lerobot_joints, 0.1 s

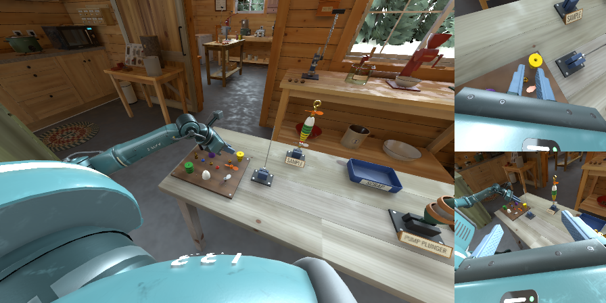R joints 1 54 61 130 -54 89 -15, 288 -308 364, 54 79 -28, 83 -56 3, 110. L joints 29 58 -30 112 -116 57 1, 519 249 79, 58 -40 -71, -57 -82 0, 22. Torso joints 350. Base. Head 28 41. Camera 104 39 474, 66 35 -66, 47 -88 0
{"right_j1.pos": 1.1, "right_j2.pos": 53.7, "right_j3.pos": 61.1, "right_j4.pos": 129.9, "right_j5.pos": -54.3, "right_j6.pos": 88.6, "right_j7.pos": -14.8, "right_grip.pos": 100, "left_j1.pos": 28.6, "left_j2.pos": 58.4, "left_j3.pos": -30.1, "left_j4.pos": 112.3, "left_j5.pos": -115.7, "left_j6.pos": 57.4, "left_j7.pos": 1.1, "left_grip.pos": 20, "t1.pos": 350.0, "forward.pos": 0.0, "left.pos": 0.0, "turn_left.pos": 0.0, "pan.pos": 28.0, "tilt.pos": 41.3}

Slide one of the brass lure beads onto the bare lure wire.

{"right_j1.pos": 1.1, "right_j2.pos": 53.7, "right_j3.pos": 61.1, "right_j4.pos": 129.9, "right_j5.pos": -54.3, "right_j6.pos": 88.6, "right_j7.pos": -14.8, "right_grip.pos": 100, "left_j1.pos": 28.4, "left_j2.pos": 58.2, "left_j3.pos": -30.1, "left_j4.pos": 112.0, "left_j5.pos": -115.8, "left_j6.pos": 57.1, "left_j7.pos": 1.0, "left_grip.pos": 20, "t1.pos": 350.0, "forward.pos": 0.0, "left.pos": 0.1, "turn_left.pos": 0.0, "pan.pos": 27.8, "tilt.pos": 41.3}
